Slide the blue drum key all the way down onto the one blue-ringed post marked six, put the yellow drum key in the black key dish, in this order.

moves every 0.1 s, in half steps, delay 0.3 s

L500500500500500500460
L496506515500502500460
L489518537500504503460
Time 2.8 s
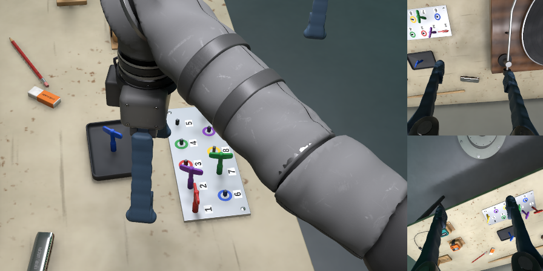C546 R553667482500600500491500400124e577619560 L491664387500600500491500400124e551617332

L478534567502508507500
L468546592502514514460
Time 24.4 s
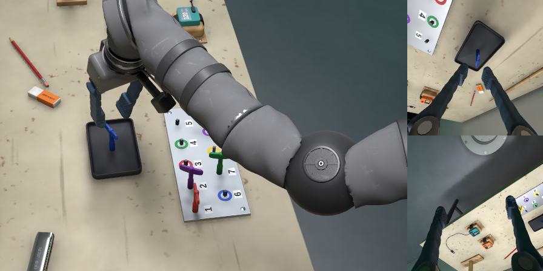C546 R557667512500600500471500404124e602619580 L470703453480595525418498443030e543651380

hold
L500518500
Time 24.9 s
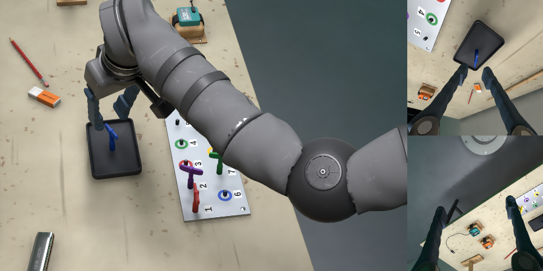C546 R557667511500600500471500404124e602619580 L469703452480594528419500441030e543652378

L502540501
L500532500
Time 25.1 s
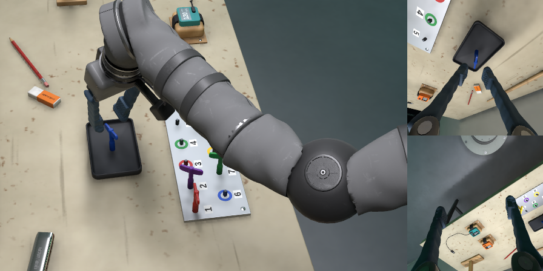C546 R557667511500600500471500404124e602619580 L469705452480594528419500441030e543652378

L500522500
hold
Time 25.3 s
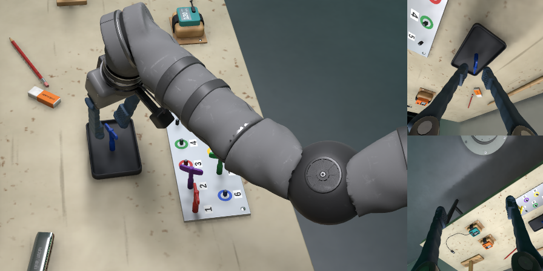C546 R557667512500600500471500404124e602619580 L469709453480594527419500442030e544654379

hold
L500500500500500500470
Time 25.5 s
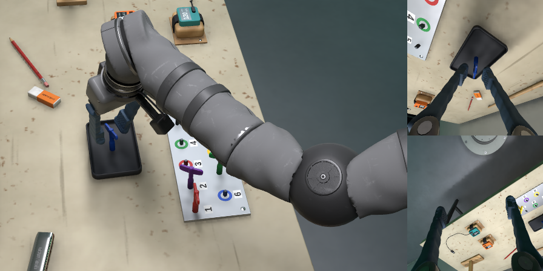C546 R557667511500600500471500404124e602619580 L469712452480594527419500442030e545655379

hold
hold
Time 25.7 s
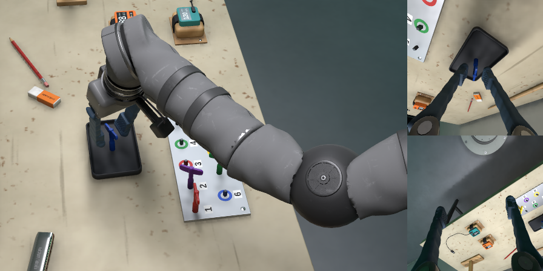C546 R557667511500600500471500404124e602619580 L469713453480594527419500442030e545656379

hold
hold
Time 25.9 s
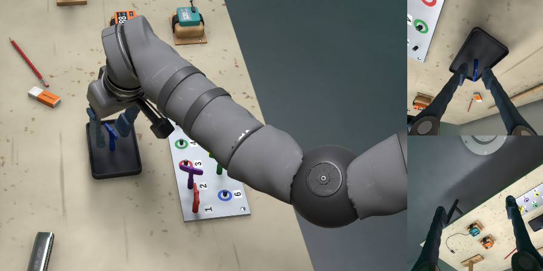C546 R557667511500600500471500404124e602619580 L469713453480594527419500442030e545656379

L500500500
hold
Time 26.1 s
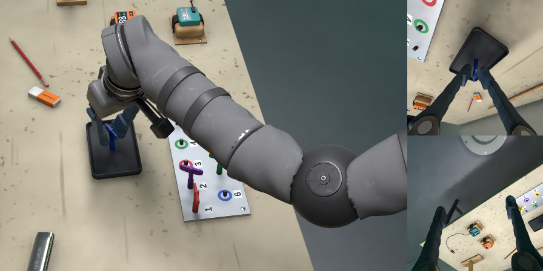C546 R557667511500600500471500404124e602619580 L469713453480594527419500442007e545656379

hold
L500474500e493484492
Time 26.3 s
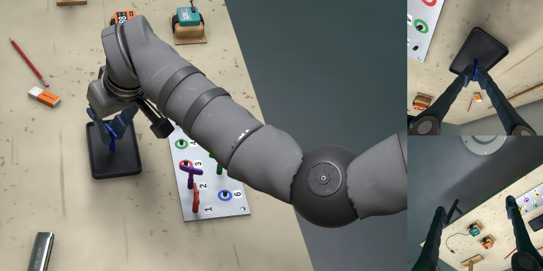C546 R557667511500600500471500404124e602619580 L469713453480594527419500442006e545656379

L501448498
L512414494500498500500
L531404484
L563418469500496500500
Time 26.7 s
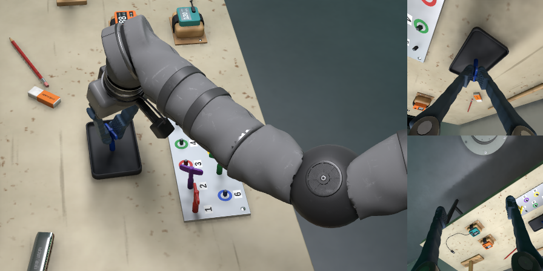C546 R557667512500600500471500404124e602619580 L469713453480594527419500442006e545656379

L594446452500496500500
L618474441500494497500
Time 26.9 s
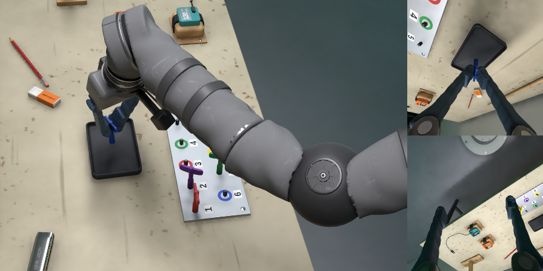C546 R557667512500600500471500404124e602619580 L470707452479594528419499441006e544653377

L631490435500494497500
L635500433
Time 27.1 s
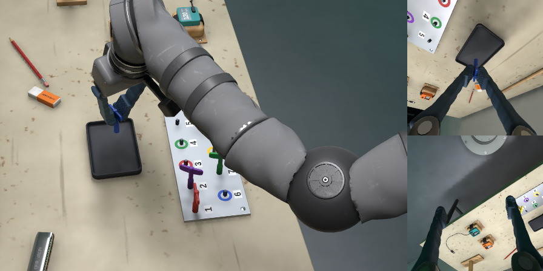C546 R557667512500600500471500404124e602619580 L473699451479594527420499440006e543651373

L635502433498494496500
L635508433
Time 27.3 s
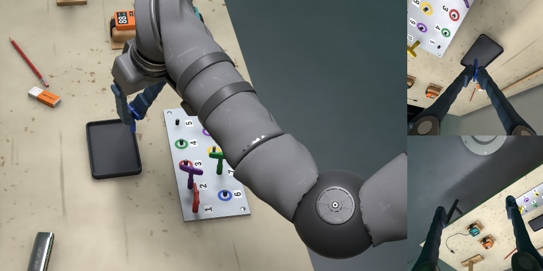C546 R557667512500600500471500404124e602619580 L481696446477594527421498439006e545652363

L629512437498494496500
L609528446
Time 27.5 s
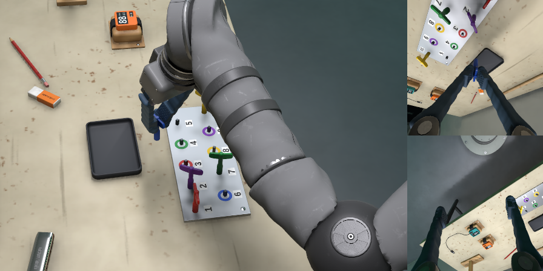C546 R557667512500600500471500404124e602619580 L492696441477593527422498438006e548654354

L584540459
L553548475
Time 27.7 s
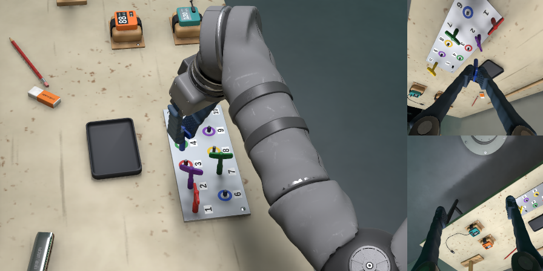C546 R557667511500600500471500404124e602619580 L502696436476594526423498436006e552654345

L527544486
L511530496
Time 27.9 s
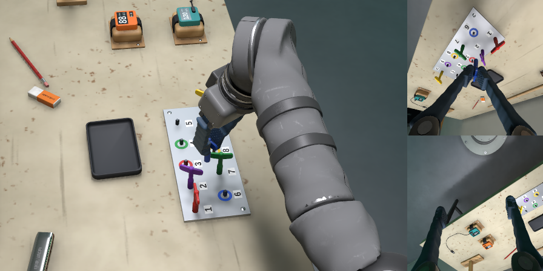C546 R557667511500600500471500404124e602619580 L512697431476594526424498435006e555654338

hold
hold
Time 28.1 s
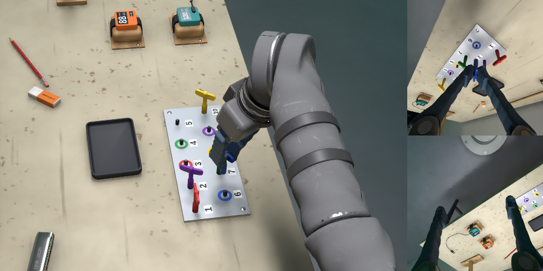C546 R557667511500600500471500404124e602619580 L517701429477594525424499435006e558656335

hold
hold
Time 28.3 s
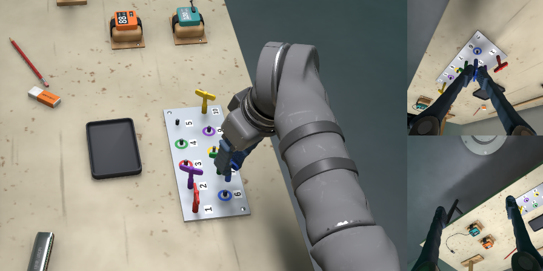C546 R557667512500600500471500404124e602619580 L519704428478594525424499435006e560657334

L498512499500512500500
L496522499503524500500
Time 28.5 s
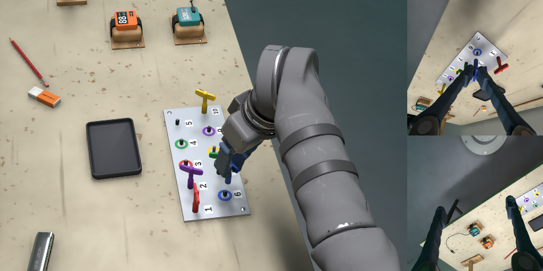C546 R557667511500600500471500404124e602619580 L519705428477594525424499435006e560657334

L497528498503526500500
L498524499
L500518500
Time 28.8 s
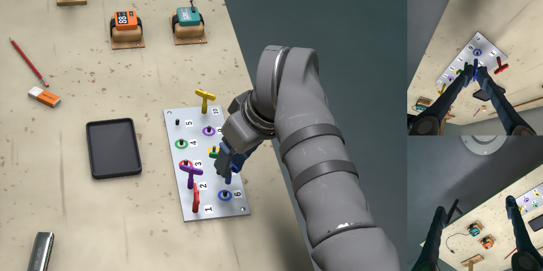C546 R557667511500600500471500404124e602619580 L519705428478594525423499436006e560658334

L500514500
L500512500
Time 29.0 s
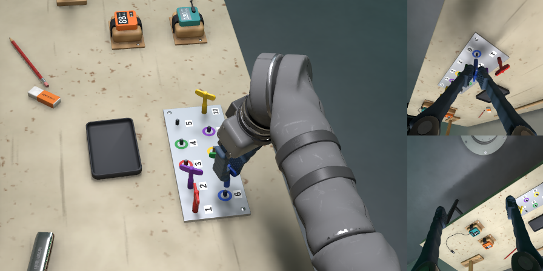C546 R557667511500600500471500404124e602619580 L518707428480594528418500442006e561659333

L500510500
hold
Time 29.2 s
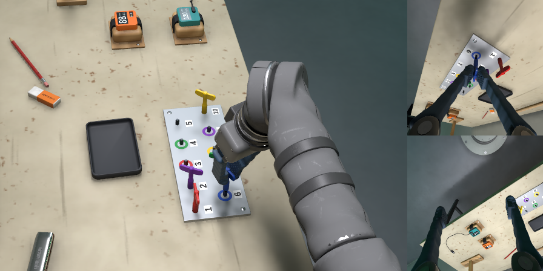C546 R557667511500600500471500404124e602619580 L518709428481594529416500445006e562660333

hold
L500502500
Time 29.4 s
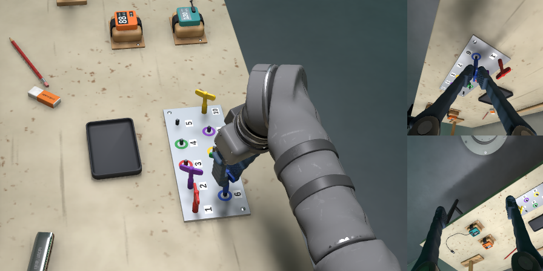C546 R557667511500600500471500404124e602619580 L518710428481594529416500445006e562660333

hold
hold
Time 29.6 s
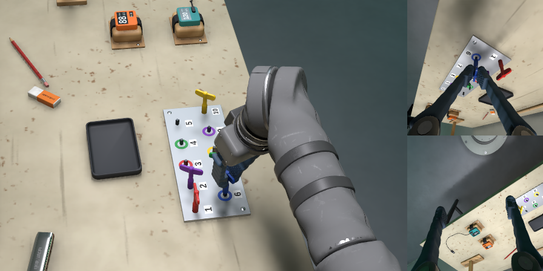C546 R557667512500600500471500404124e602619580 L518711428481594529416500445006e563661333

L500506500
L500512500
L500516500
L500514500500500500512
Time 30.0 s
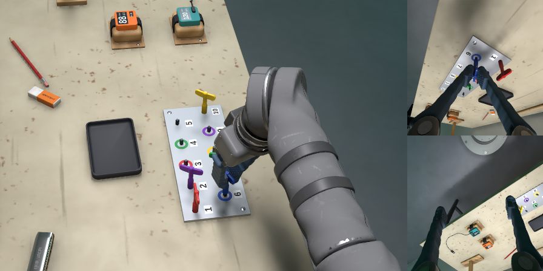C546 R557667512500600500471500404124e602619580 L518711428481594529416500445006e563661333

hold
hold
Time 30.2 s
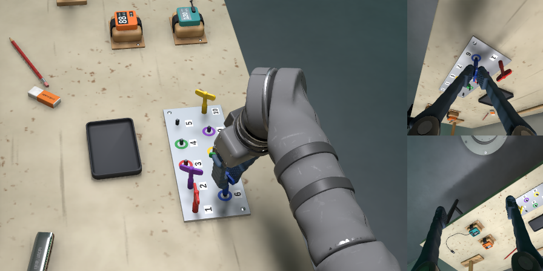C546 R557667512500600500471500404124e602619580 L518711428481594529416500445006e563661333

hold
hold
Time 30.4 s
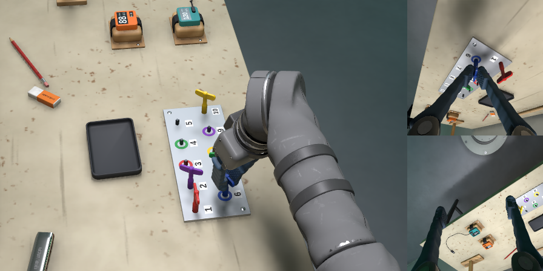C546 R557667512500600500471500404124e602619580 L518713428481594529416500445006e563662333

hold
L500500500
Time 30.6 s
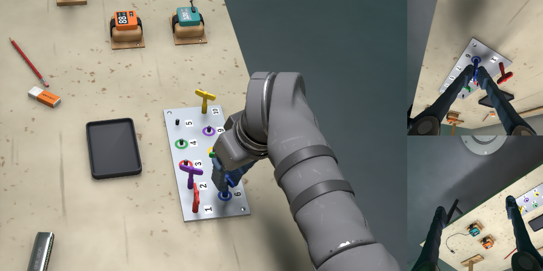C546 R557667511500600500471500404124e602619580 L518713428481594529416500445006e563662333

hold
hold
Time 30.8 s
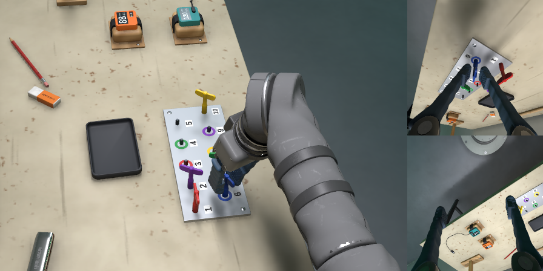C546 R557667511500600500471500404124e602619580 L518713428481594529416500445018e563662333

L500476500
L500452503500498500512e486482504
L497424520499492502500
L492418542498486499500
L485432577498474499500
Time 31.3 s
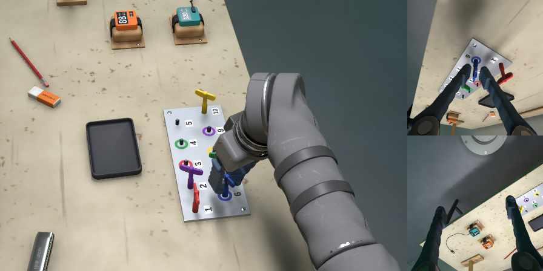C546 R557667511500600500471500404124e602619580 L518713428481594529416500445018e563662333

L479458606498464499500
L478482628500458500500
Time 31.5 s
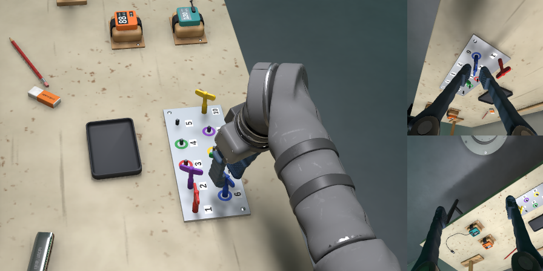C546 R557667511500600500471500404124e602619580 L518708429481594529417500444022e562660333

L474492635499454502500
L475498638500454500500e453494652
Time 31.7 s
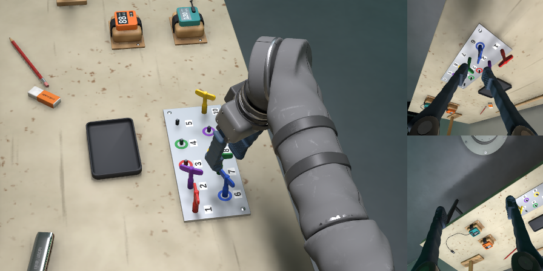C546 R557667511500600500471500404124e602619580 L517701433479594527420500440030e557657338

L474498635499454502500e464492655
L478502628502458501500
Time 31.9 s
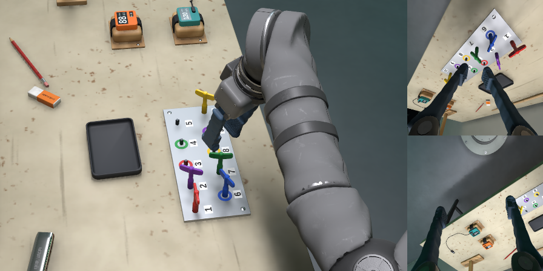C546 R557667511500600500471500404124e601619580 L515699443477594524427500431030e551656348

L480506615500462503500
L484514587502474501500
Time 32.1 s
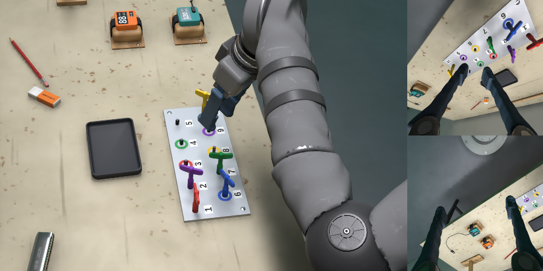C546 R557667511500600500471500404124e601619580 L513699454474594521437500423030e547655360

L490520561502484501500
L494516531
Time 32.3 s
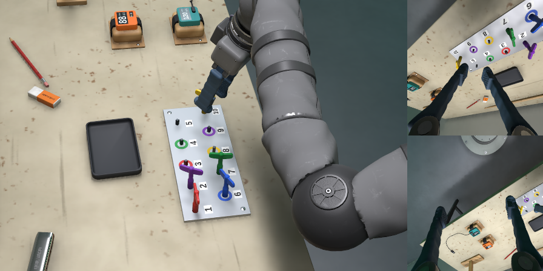C546 R557667512500600500471500404124e601619580 L511699464472594517447499415030e544654373

L499512514
L499504504
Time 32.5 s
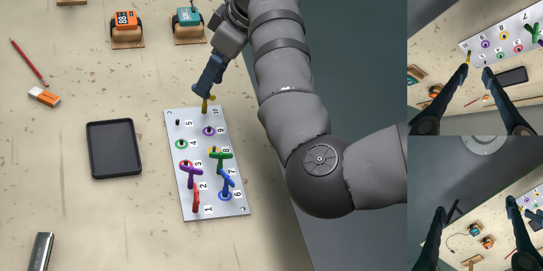C546 R557667512500600500471500404124e601619580 L510700473470594515455499411030e544653382

hold
hold
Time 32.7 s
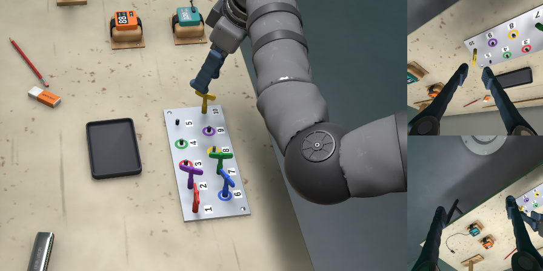C546 R557667512500600500471500404124e601619580 L509701476469594514457499410030e544654386

L500520500
L499540502
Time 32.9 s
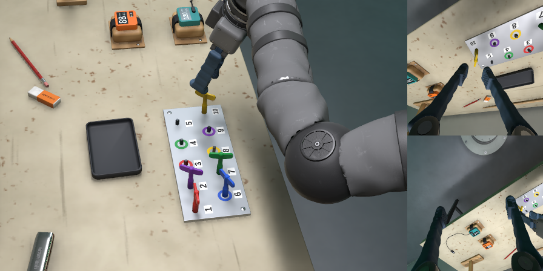C546 R557667512500600500471500404124e602619580 L509702477469594514458500409030e544654387

L500552500
L499552502
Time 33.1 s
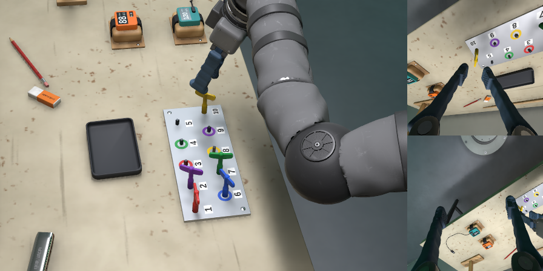C546 R557667512500600500471500404124e602619580 L509702477469594514457500409030e544654386

L500542500
L500536500
